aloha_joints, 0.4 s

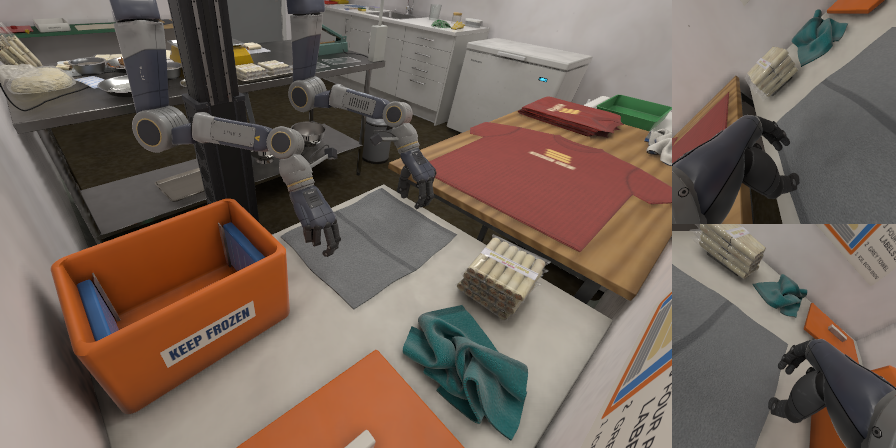R joints 10 14 -47 79 -17 -60 47, 499 -50 77, 2 0 -100, 100 -6 2, 44, tips 15 17 124, 24 76 125, 6 76 125, -10 40 66, -21 39 59. L joints 9 7 8 81 16 -52 -27, 502 278 68, 2 -1 -100, -100 6 -2, 44, tips 15 -17 124, 23 -76 125, 6 -76 125, -10 -40 66, -21 -39 59. Torso joints 746. Base. Camera 948 -420 597, -58 53 -62, 65 76 5
[0.163, 0.121, 0.146, 1.408, 0.275, -0.914, -0.475, 0.45, 0.015, -0.017, 0.124, 0.023, -0.076, 0.125, 0.006, -0.076, 0.125, -0.010, -0.040, 0.066, -0.021, -0.039, 0.059, 0.175, 0.244, -0.814, 1.371, -0.292, -1.044, 0.818, 0.46, 0.015, 0.017, 0.124, 0.024, 0.076, 0.125, 0.006, 0.076, 0.125, -0.010, 0.040, 0.066, -0.021, 0.039, 0.059, 0.746, 0.000, 0.000, 0.000]

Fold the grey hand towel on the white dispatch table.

[0.175, 0.128, 0.159, 1.374, 0.254, -0.877, -0.453, 0.45, 0.015, -0.018, 0.124, 0.023, -0.076, 0.125, 0.006, -0.076, 0.125, -0.010, -0.040, 0.066, -0.021, -0.039, 0.059, 0.163, 0.250, -0.821, 1.320, -0.283, -0.980, 0.813, 0.46, 0.015, 0.017, 0.124, 0.024, 0.076, 0.125, 0.006, 0.076, 0.125, -0.010, 0.040, 0.066, -0.021, 0.039, 0.060, 0.746, 0.000, 0.000, 0.000]
